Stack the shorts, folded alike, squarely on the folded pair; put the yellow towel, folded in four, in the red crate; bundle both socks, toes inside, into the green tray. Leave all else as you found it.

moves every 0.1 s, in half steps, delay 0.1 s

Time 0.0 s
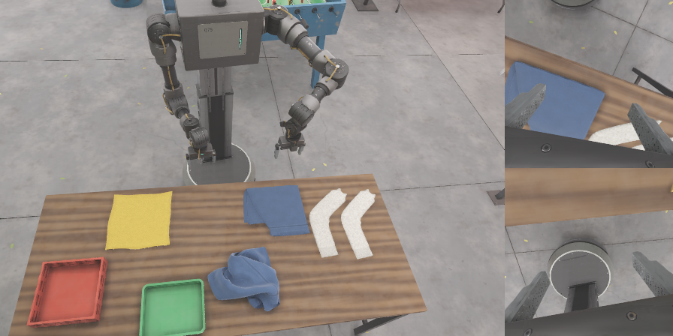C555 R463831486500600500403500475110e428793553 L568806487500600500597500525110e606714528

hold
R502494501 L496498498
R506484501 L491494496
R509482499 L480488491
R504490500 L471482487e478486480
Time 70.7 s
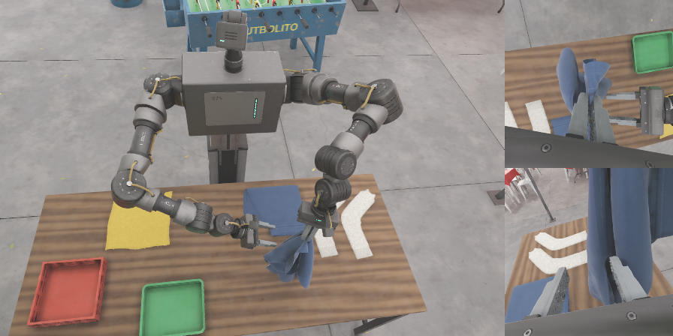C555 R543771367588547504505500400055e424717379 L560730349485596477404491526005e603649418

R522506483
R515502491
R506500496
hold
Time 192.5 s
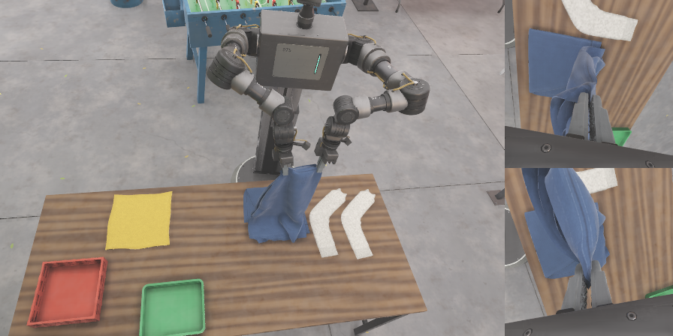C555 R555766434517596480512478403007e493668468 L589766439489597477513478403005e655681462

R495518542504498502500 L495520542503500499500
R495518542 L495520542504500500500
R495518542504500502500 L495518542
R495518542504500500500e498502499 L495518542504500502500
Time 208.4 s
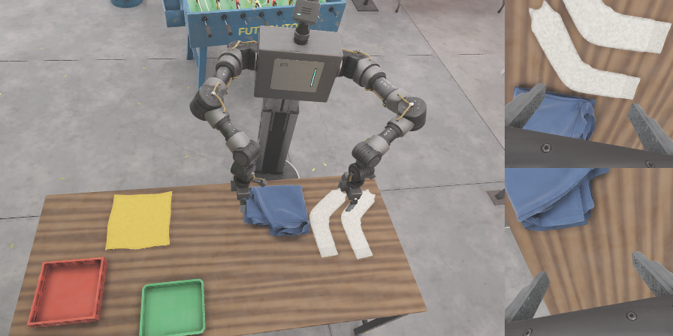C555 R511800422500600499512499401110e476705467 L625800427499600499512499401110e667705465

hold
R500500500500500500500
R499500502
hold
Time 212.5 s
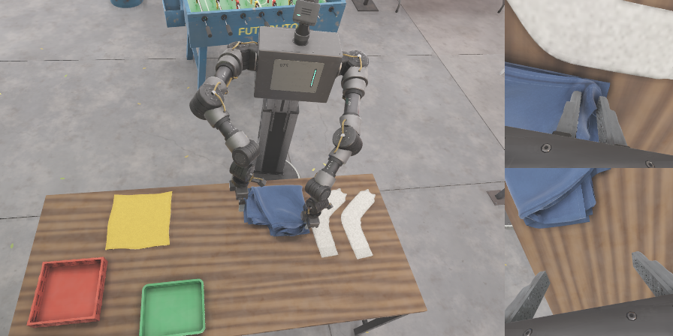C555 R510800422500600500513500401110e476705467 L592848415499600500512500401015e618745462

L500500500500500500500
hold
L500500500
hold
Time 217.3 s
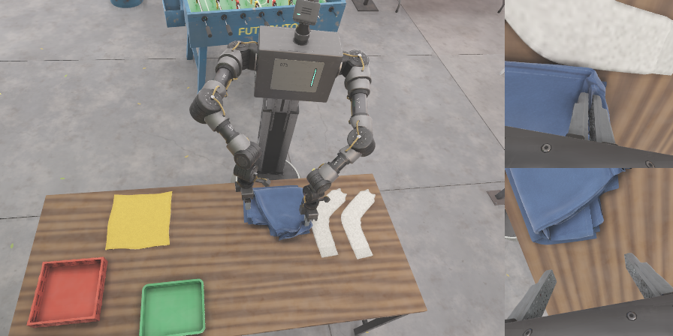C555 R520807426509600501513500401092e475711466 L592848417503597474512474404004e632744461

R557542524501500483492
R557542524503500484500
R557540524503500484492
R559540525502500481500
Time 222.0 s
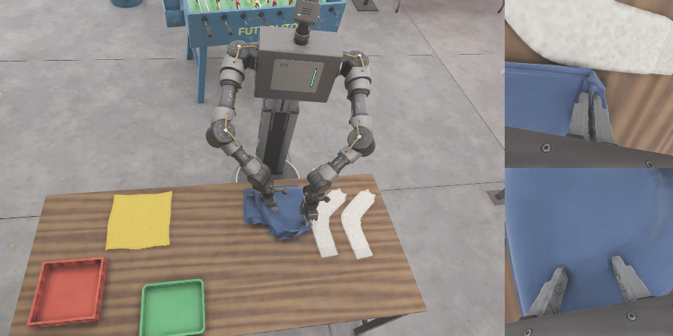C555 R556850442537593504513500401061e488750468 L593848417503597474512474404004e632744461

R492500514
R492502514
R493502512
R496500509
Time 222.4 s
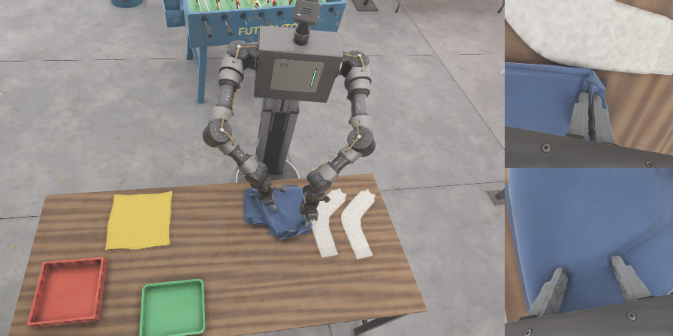C555 R554850445538593505513500401061e484750468 L592848417503597474512474404004e632744461

hold
hold
hold
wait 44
R500488500
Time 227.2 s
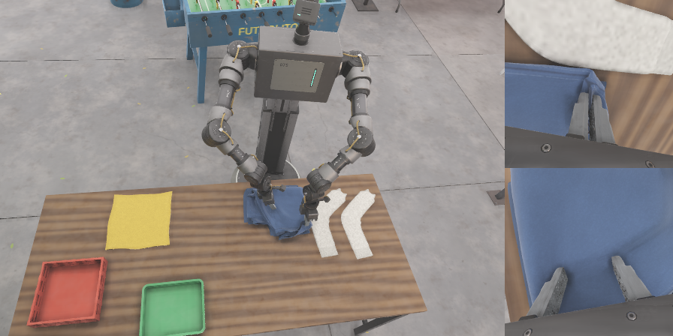C555 R554850446537593505513500401061e483750469 L592848417503597474512474404004e632744461

R499474497
R498450495
R499436491504500502500
R506442481513498505500
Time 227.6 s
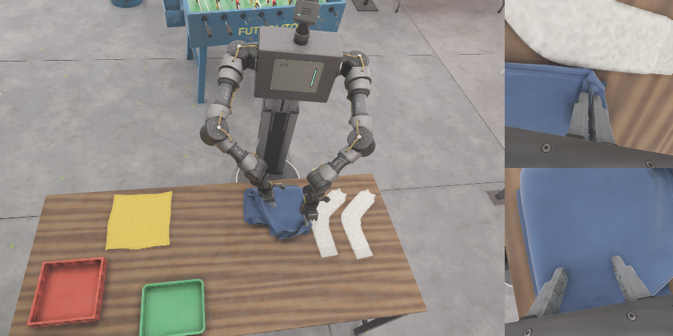C555 R553842445537593505513500401061e482746468 L592848417503597474512474404004e632744461

R514462473524498510500
R520470469528498512500
R519472471528500512500
R513478479520500509500
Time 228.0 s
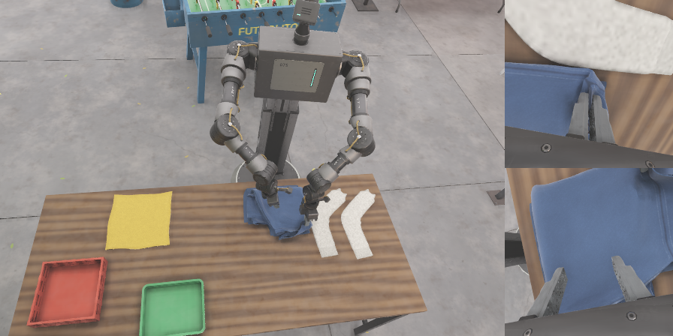C555 R556834440531593520513517402061e493739464 L593848417503597474512474404004e632744461

R507486488513500505500
R502494494
hold
R498500499
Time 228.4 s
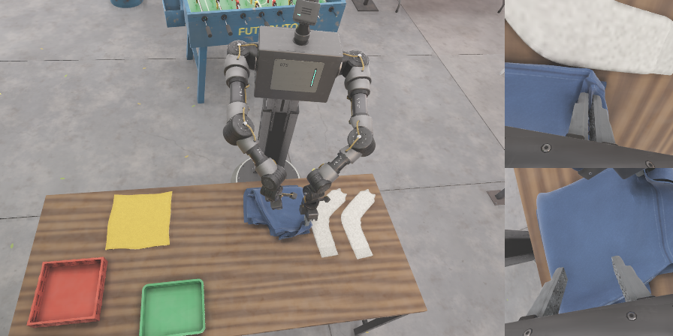C555 R558831437528592528512526404061e506737463 L592848417503597474512474404004e632744461

hold
hold
hold
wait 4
R500500500 L500500504 B501500500
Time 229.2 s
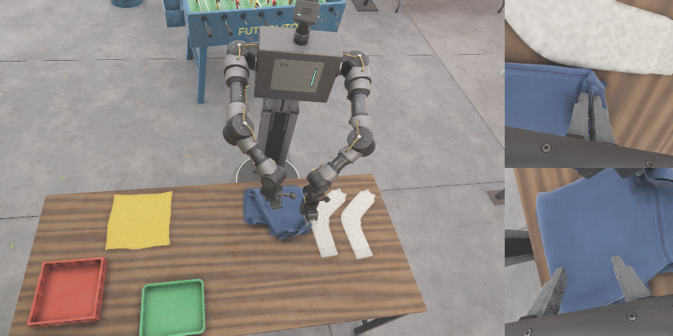C555 R558831437528592528512526404061e506737463 L592848417503597474512474404004e632744461

L499500506 B503500500
L501500509 B505500500
L500502511 B506500500
L501502513 B507500500
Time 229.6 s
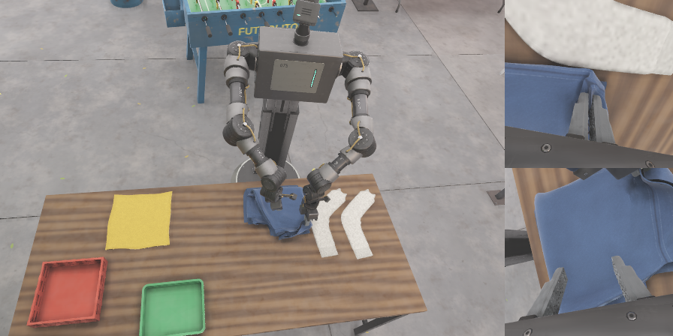C555 R558831436528592528512526404061e506737462 L593848417503597474512474404004e633744459

L499500517 B508500500
R500500500 L500500522 B510500500
L501500524 B511500500
L501502524 B512500500
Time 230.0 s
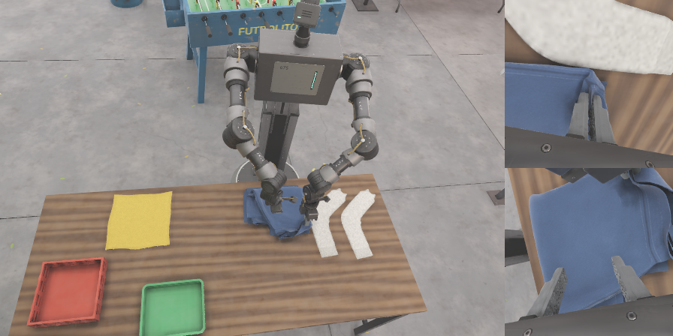C555 R558831432528592528512525404061e506737458 L592848417503597474512474404004e635744456

L502502527 B513500500
L501502529 B514500500
L500500530 B514500500
L500500530 B515500500
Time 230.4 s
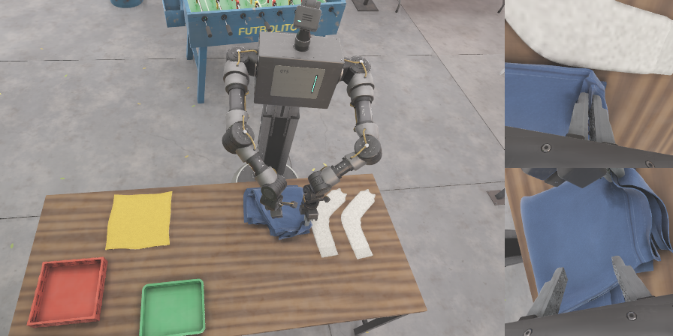C555 R557831426528592528512526404061e506737453 L592848417503597474512474404004e637744450

L501502533 B516500500
L501502533 B516500500
L501500533e503496499 B516500500
L501500533 B516500500
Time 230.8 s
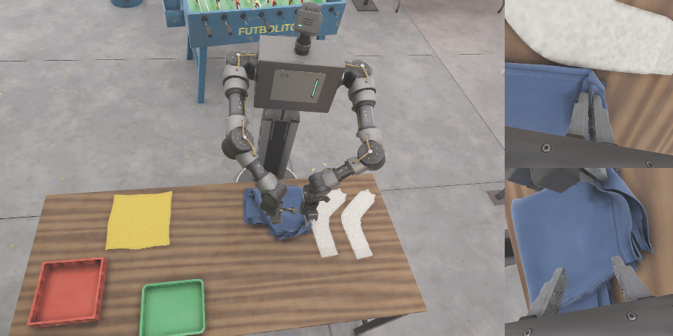C555 R557831419528592528512526404061e505737446 L592848417503597474512474404004e639744444

L500500535 B517500500
L500502535 B517500500
L501502533 B516500500
L502502531 B515500500
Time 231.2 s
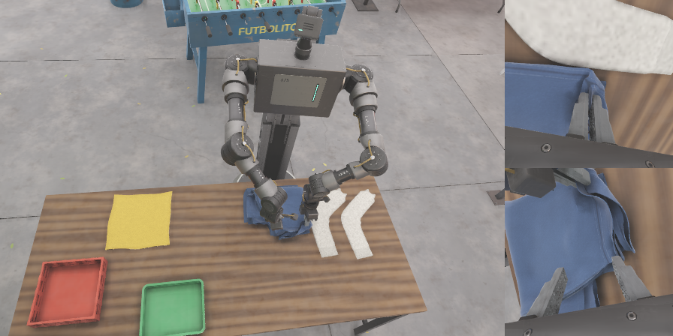C555 R557831411528592528512526404061e505737438 L592848416503597474512474404004e640744436

L501500533 B515500500
L499500532 B515500500
L501500529 B514500500
L500500526 B513500500
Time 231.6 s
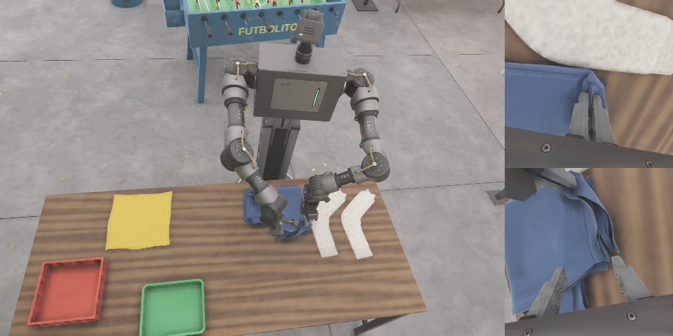C555 R557831406528592528512526404061e505737432 L593848417503597474512474404004e641745430

L501500524 B511500500
L501500522 B510500500
L500500520 B509500500
L501500518 B508500500
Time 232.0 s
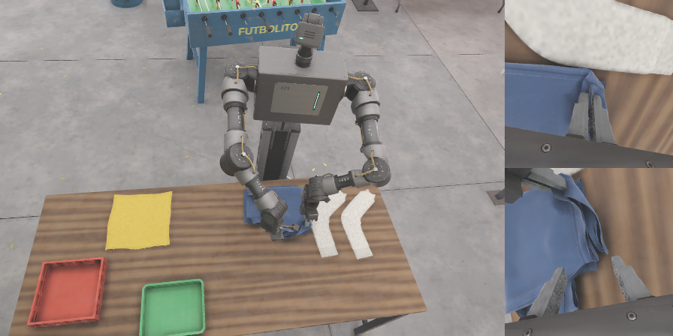C555 R557831400528592528512526404061e505737427 L593848416503597474512474404004e641746425

L500502515 B507500500
L500502511 B506500500
L499500508e494496498 B504500500
L499498506
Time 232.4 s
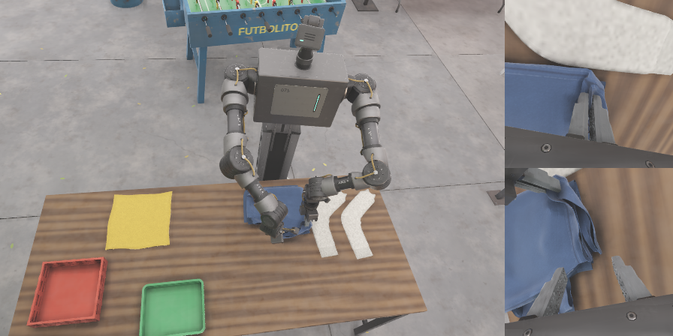C555 R557831397528592528512526404061e505737423 L592848416503597474512474404004e641747422

B501500500
L501500503
hold
hold
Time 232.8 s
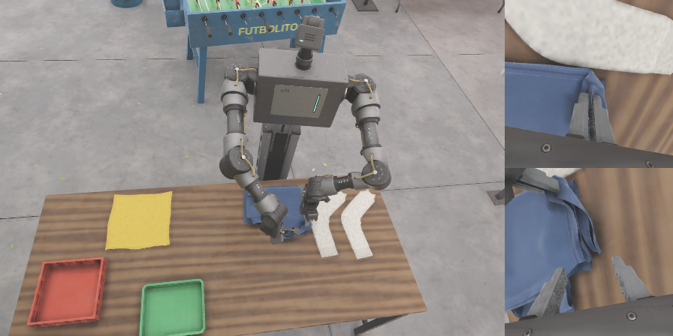C555 R556831397528592528512526404061e505737423 L592848417503597474512474404004e640746421

hold
hold
hold
hold
R502504501 L500500500
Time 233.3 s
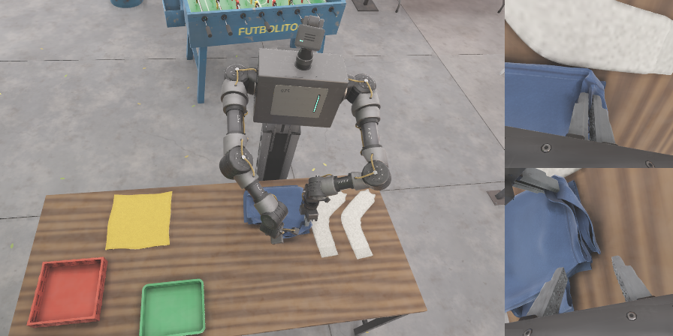C555 R556831397528592528512526404061e505737423 L592848416503597474512474404004e640747421

R505512504
R509522508
R511528509
R513532510
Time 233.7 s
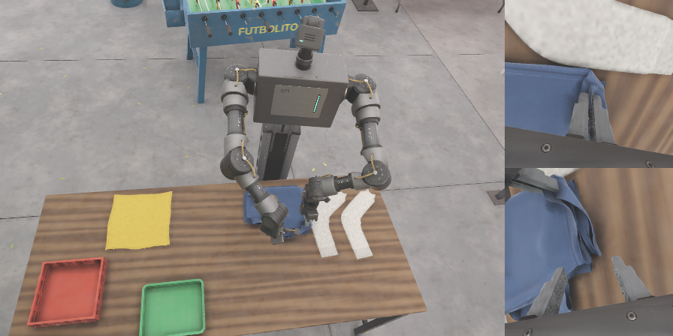C555 R557834398528592528512526404061e506739423 L592848416503597474512474404004e640747421

R516536509
R515536511
R513536510
R511538509
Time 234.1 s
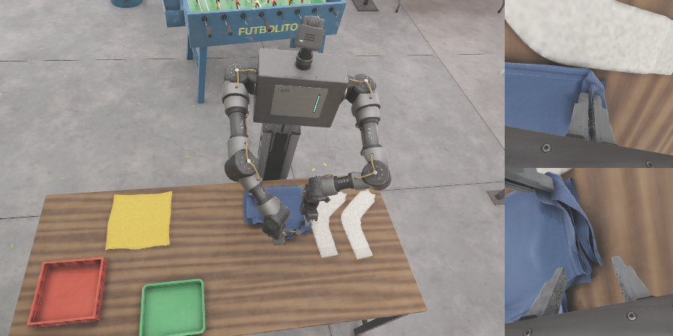C555 R560841399528592528512526404061e510744425 L593848416503597474512474404004e640746421

R508538508
R504538506
R502534505
R500526504
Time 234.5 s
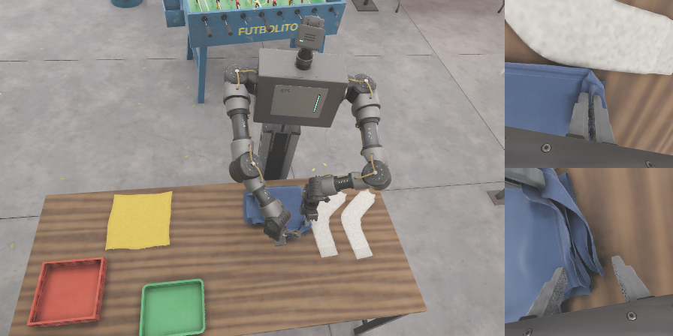C555 R562849401528592528512526404061e514750427 L593848416503597474512474404004e640746421

R502516501
hold
R500502500
hold
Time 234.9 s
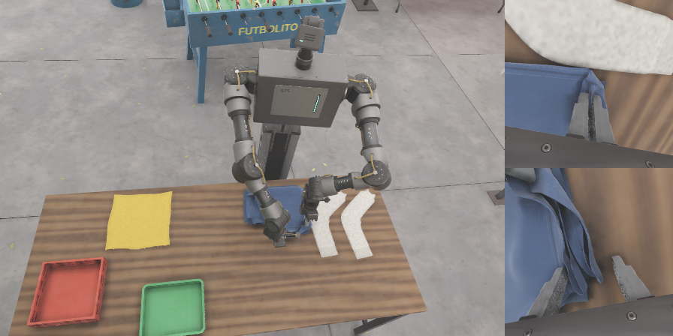C555 R562853402528592528512526404061e517753428 L592848416503597474512474404004e640746421

hold
R498500504500500500490
R498498510500500500480
R499496513
R500496511500500500480
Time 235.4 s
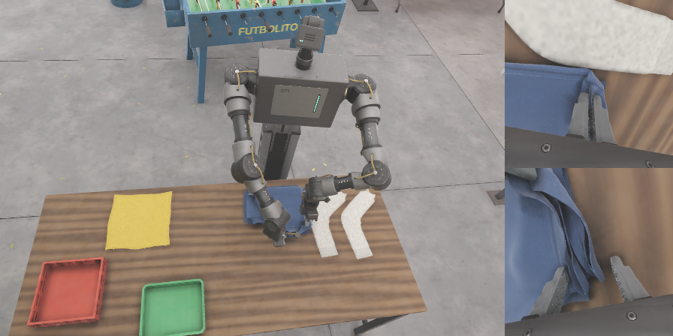C555 R562853403528592528512526404050e515753428 L593848416503597474512474404004e640747421

R498498510
R500498511500500500490
R500498511500500500490
R498498510500500500493
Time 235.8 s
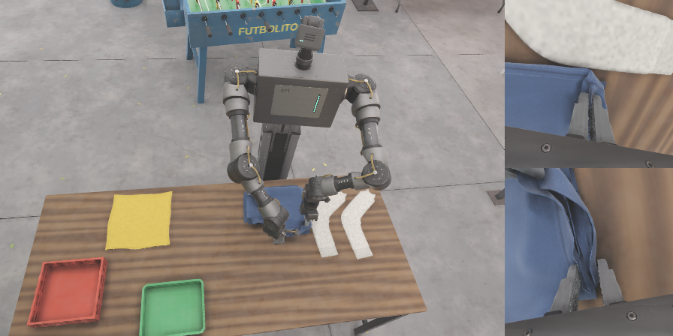C555 R562852405528592528512526404021e511752427 L593848416503597474512474404004e640747421

R497498512
R498498510500500500493
R500500511500500500493
R499500513502500501495
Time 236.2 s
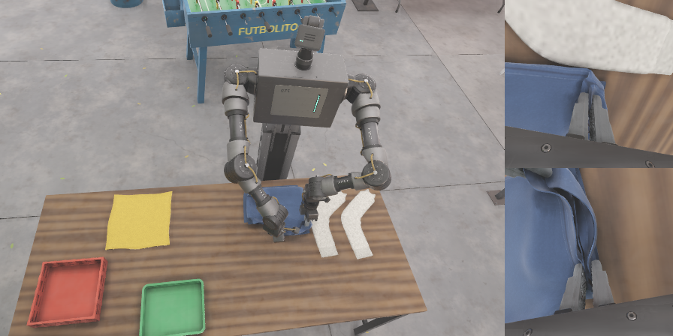C555 R562851407528592528512525404009e508752427 L593848416503597474512474404004e640747421

R498500510502500501495
R499502506
hold
hold
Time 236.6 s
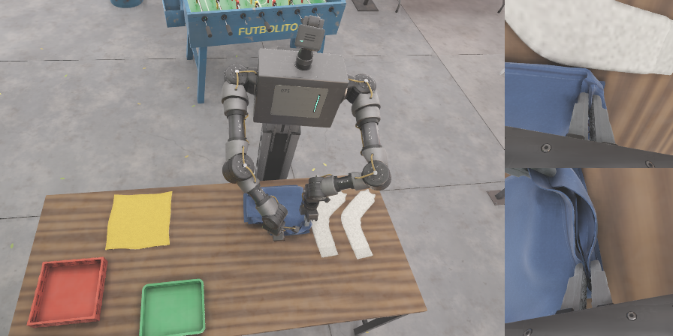C555 R562851408528592528512525404008e507751427 L593848416503597474512474404004e640747421

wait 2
R499498506 L500496500502500501500
R499494506 L500494500506500501500
R498486506 L500488500513500501500
R498478506 L500482500516500503500
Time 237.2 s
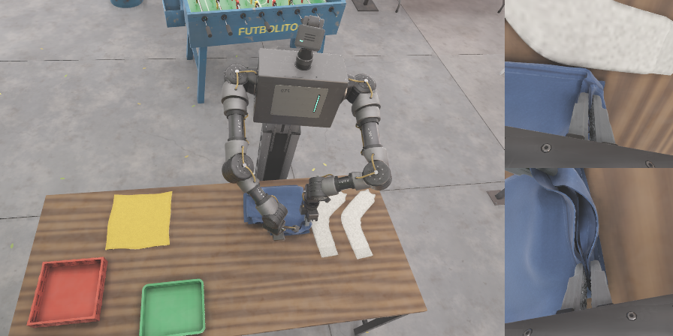C555 R561850408527592528512526404008e506751427 L593848416503597476512476404004e641746421

R498472506 L500478500518500503500
R498472506 L500478500519500502500
R499472506 L500480500521500502500
R498474506 L500482500519500502500
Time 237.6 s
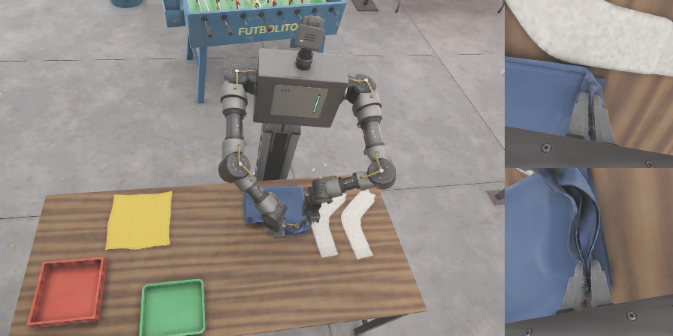C555 R561846409527592528512526404007e503748426 L593844416501599487512487402004e643742421

R498482504 L500484500514498502500
R498488504 L500488500508498501500
L501496503504500500500
hold
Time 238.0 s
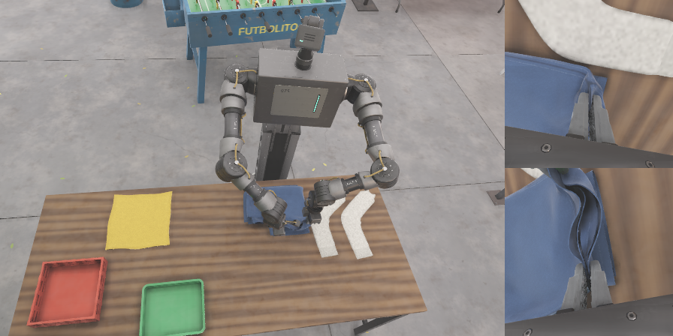C555 R561842410527592528512526404007e500746425 L593840416500600499513499401004e645740420

hold
L500500500
hold
R502498501
R501494503 L499494502502500501500
R498488506498500499500 L500486504504500502500
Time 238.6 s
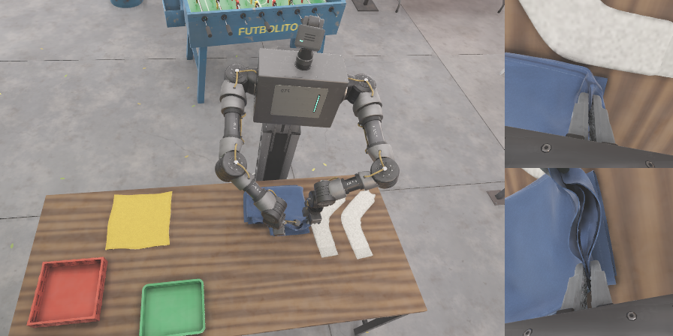C555 R561841411527592528512526404007e500746425 L593840416500600500513500401004e645740420

R495476513496500498500e471480496 L501472509508500501500
R493462521494500499500 L499456513513500501500
R492450525492498499500 L497442516516500503500
R490446528492498499500 L498438519519500502500
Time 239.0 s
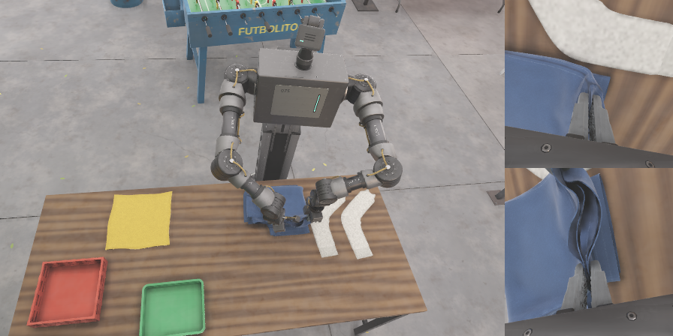C555 R560836413528593526512523404007e494742424 L593835418499600505513505401004e646736420

R491446531494500499500 L500436522517500501500e510456496
R492448534 L499440528514500502500e506460496
R491448535503500499500 L498444536513500501500e511462500
R492448540506500501500 L494446539511500500500e501456498
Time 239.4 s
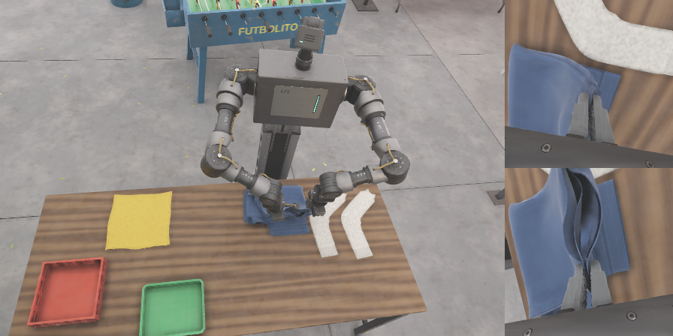C555 R558825419528594522512519403007e485736424 L592822423498599517513517402004e649728419

R490452544508500501500 L495450543511500500500e499454497
R489450541508500501500 L494448545510500502500e507458499
R488452543511500500500 L496450546510500502500e508466501
R491456546511498500500 L495454548511500500500e504478502
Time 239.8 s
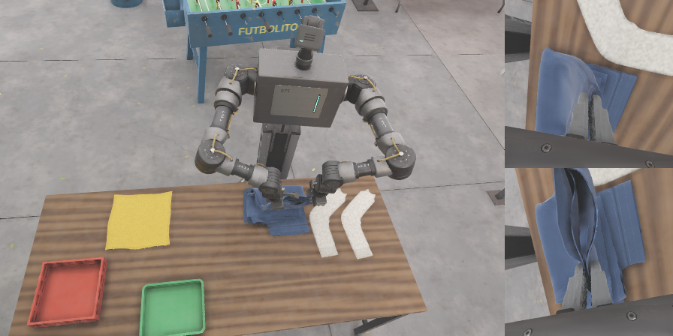C555 R556814428528593525512523403007e480730424 L591810431497597523512524404004e649719419

R492458549508498501500 L493456551509500499500e503478499
R493464553508500501500 L494464556508500501500
R492464555508500501500 L492462555508500501500
R493468558508500501500 L493466558
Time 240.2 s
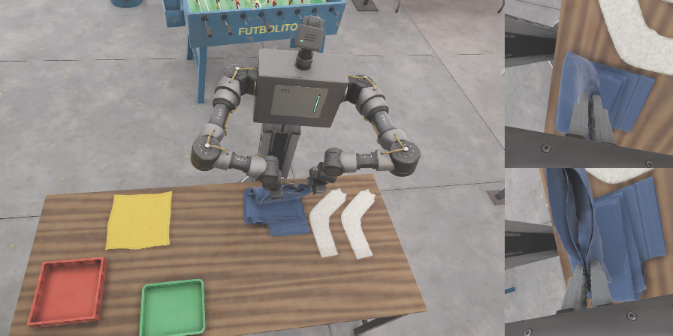C555 R554805438527591531512529405007e476726425 L590801442496596529512529405004e650714419

R494470556506500501500 L493466558506500501500
R493472558506500501500 L494470560508502501500
R492480560506500501500e494490499 L493476562
R493486562506498501500e498494499 L493482562504500500500
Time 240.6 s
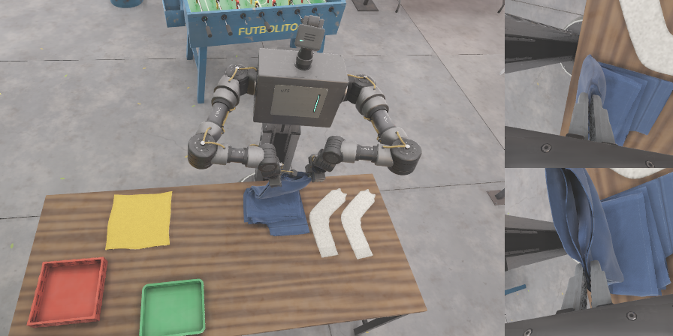C555 R553799450527590535512533406007e474725426 L588794454496594533512533407004e649712419

R493490562 L492486564506500501500
R491490561504500500500 L491488561506500501500
R491492551 L493490551
R496494535504500502500 L495492537
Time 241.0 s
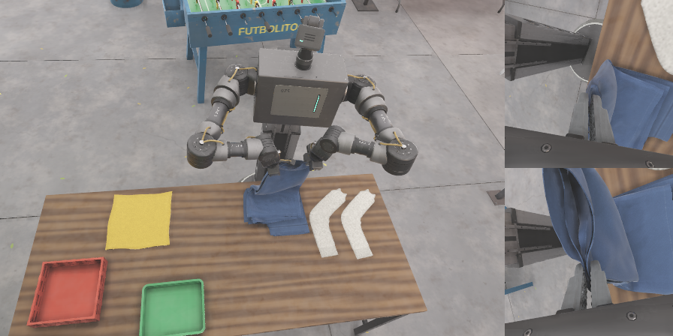C555 R551797463527589538512536407007e473725426 L587791468495593536512536408004e644712418

R498498521 L498496521502500501500
hold
L502500501
hold
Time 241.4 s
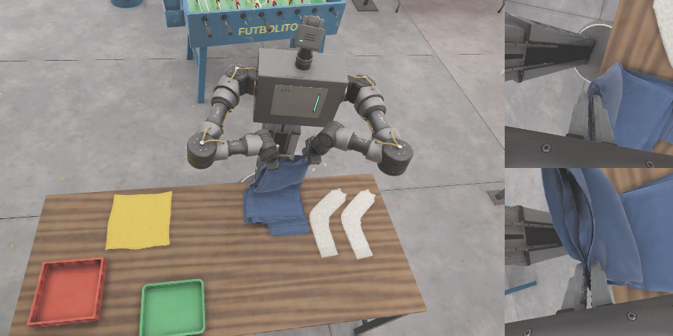C555 R550796468526588539512537408007e474725426 L586790473495593537512537408004e642712418

hold
hold
hold
hold
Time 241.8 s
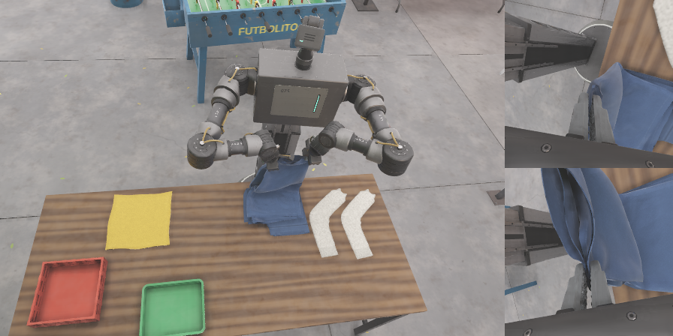C555 R550796468526588539512537408007e474725426 L586790473495593537512537408004e642712418

hold
hold
hold
hold
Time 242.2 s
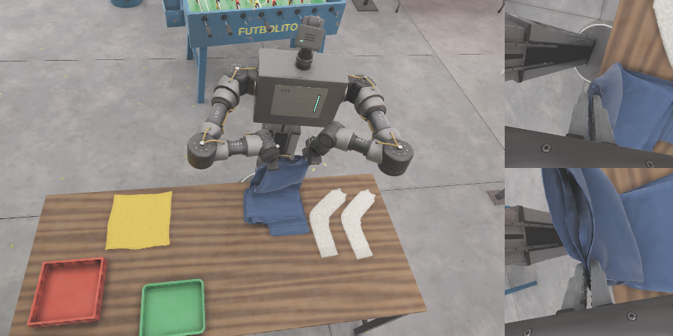C555 R550796468526588539512537408007e473725426 L586790473495593537512537408004e642712418

hold
hold
hold
hold
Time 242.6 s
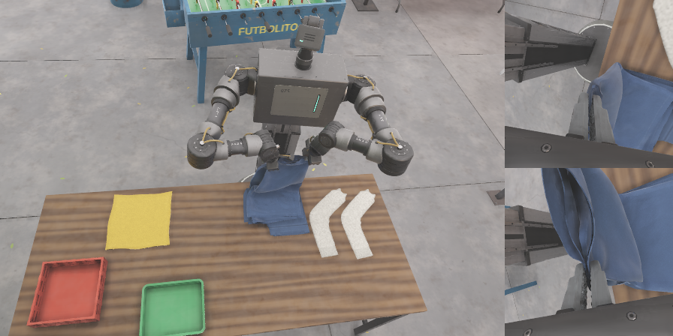C555 R550796468526588539512537408007e473725426 L586790473495593537512537408004e642712418

hold
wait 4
R502504496 L501504494
R502510490 L501510487
R503518477 L503520477e510508502
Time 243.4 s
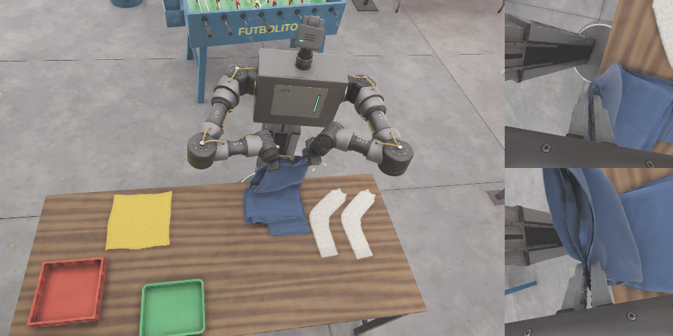C555 R550797468526588539512537408007e474726426 L586791472495593537512537408004e642713418

R503526468 L505528467
R505530463 L506532461
R505532463 L506534459
R505532463 L506534459
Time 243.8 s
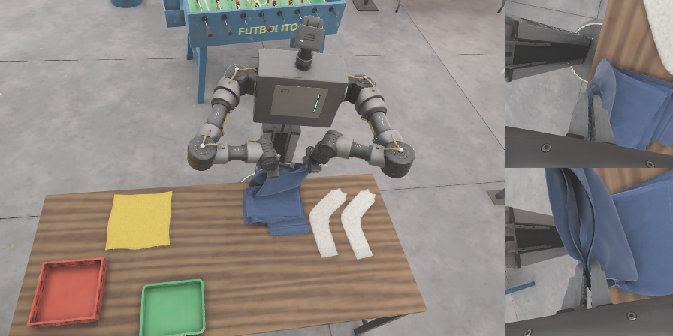C555 R551802461526588539512538408007e473729426 L587797465495593537512538408004e645716418

R505532463 L506534461
R503532462 L506534461
R503532462500500500500 L504534460500500500500
R505534463502500501500 L504536460503500499500
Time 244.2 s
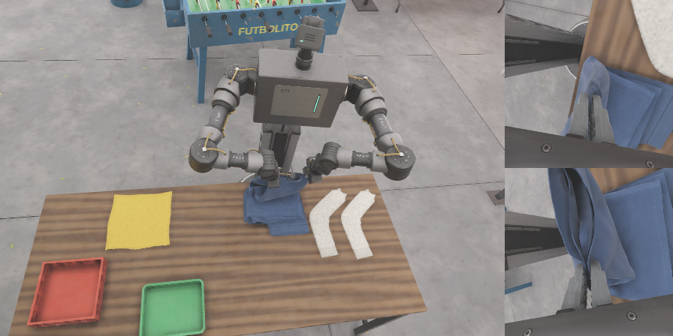C555 R552808454526588540512538408007e474733426 L588803458495593537512538408004e648721419

R505532463 L506536461
R505532463502500501500 L506536461502500501500
R505532463 L506536461
R504534465503500499500 L506536461502500501500
